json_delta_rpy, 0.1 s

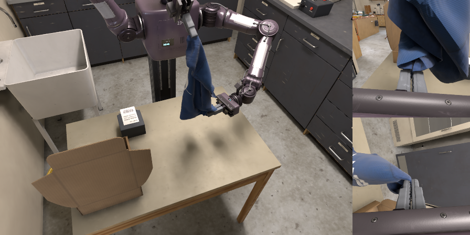R 543 -76 1386, 78 13 -61, 62 -9 78, 2. L 559 15 1011, 15 -98 -8, -99 -15 -8, 3. Base. Camera 1176 -356 1759, -63 23 -74, 33 94 0

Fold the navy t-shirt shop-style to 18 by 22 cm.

{"right": {"position": {"x": -0.9, "y": -9.6, "z": -6.8}, "rotation": {"roll": 2.3, "pitch": 0.9, "yaw": 0.7}, "grip": 0.01}, "left": {"position": {"x": -1.2, "y": 9.2, "z": 8.1}, "rotation": {"roll": 3.1, "pitch": -1.1, "yaw": 0.0}, "grip": 0.00}}
